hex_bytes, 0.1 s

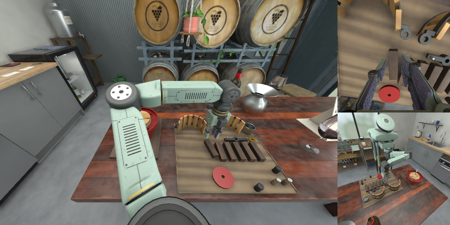R 216 454 369, 0 100 0, 97 0 22, 34. Base. Head 0 40. Camera 554, 0 64 77, 100 0 0

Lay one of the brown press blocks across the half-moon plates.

8017FF8B3800800800B80800800800800800
